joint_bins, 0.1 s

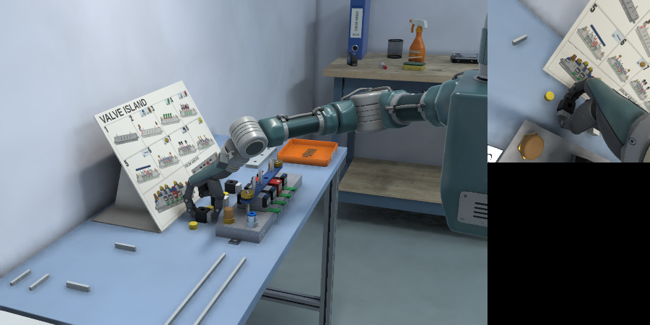R joints 70 39 -81 91 45 -61 54, 645 -108 21, 1 1 -100, 100 9 1, 37, tips 15 21 124, 24 73 125, 6 73 125, -10 40 59, -21 40 53. Torso joints 632. Base. Camera 51 859 556, 42 -84 -34, -89 -45 -1

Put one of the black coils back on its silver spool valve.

132 130 125 131 130 127 130 57 128 128 128 128 128 128 128 128 128 128 128 128 128 128 128 128 128 128 128
